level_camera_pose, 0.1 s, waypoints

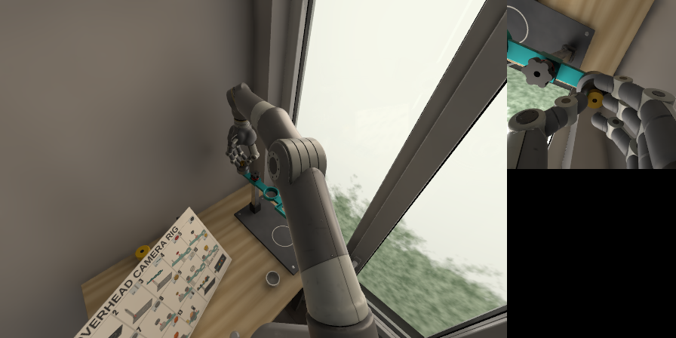R -44 558 708, 0 100 0, -89 0 46, 19, tips 0 -17 174, 30 12 175, 0 25 179, -30 12 175. Base. Camera 831, 0 65 76, 100 0 0
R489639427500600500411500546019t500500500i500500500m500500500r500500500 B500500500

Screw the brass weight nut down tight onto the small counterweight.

R489640427500600500439500579004t500513495i500499499m500482494r500499499
